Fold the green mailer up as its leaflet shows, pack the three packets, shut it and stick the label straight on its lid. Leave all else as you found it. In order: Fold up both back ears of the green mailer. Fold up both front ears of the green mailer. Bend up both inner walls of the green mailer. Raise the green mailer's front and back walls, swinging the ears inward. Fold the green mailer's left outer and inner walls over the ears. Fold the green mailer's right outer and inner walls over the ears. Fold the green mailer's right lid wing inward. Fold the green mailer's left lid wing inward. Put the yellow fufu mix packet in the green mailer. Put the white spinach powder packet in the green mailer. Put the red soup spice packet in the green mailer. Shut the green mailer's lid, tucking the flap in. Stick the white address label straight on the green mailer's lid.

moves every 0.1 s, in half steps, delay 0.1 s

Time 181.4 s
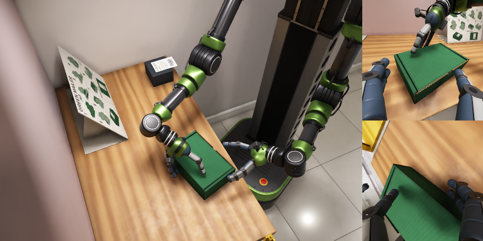C551 R501763402533586462411542518099t500441646i512558647m488557647e518703493 L539753408406535494494500600126t500575645i512426646m488426646e638726467

R498452499 L508474492514494487500t500487500i500512500m500513500
R498428501 L515458481522492479500t500488500i500512500m500512500
R496418507 L518450472530488473500t500488500i500511500m500512500
R494424521504504509500 L520456464534482474500t500488500i500511500m500512500
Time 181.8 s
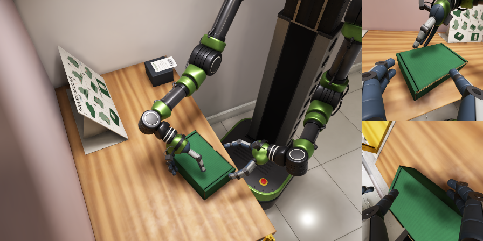C551 R500756401533586462411542518099t500441646i512558647m488557647e518704494 L540750406409541495491493599107t500563646i512438647m488439647e637726466

R492438539508508519500 L521466458535476476500t500488500i500511500m500512500
R491460558513514530500 L523478450537472479500t500488500i500511500m500512500
R490476570515518539500 L525482445536468481500t500495500i500504500m500505500
R488490576517522544500 L524484440536468481500t500495500i500505500m500505500
